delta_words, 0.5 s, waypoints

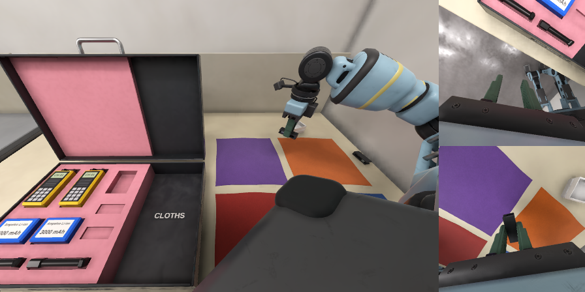R 241 301 410, 1 100 1, 65 -2 76, 21. L -377 264 -83, 0 100 1, 97 0 26, 40. Base. Head -40 42. Camera 429, 0 67 74, 100 0 0

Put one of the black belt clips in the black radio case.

R left 86 up 3 near 64 ccw 8 tipleft 1 close 21 B500500500 E501500
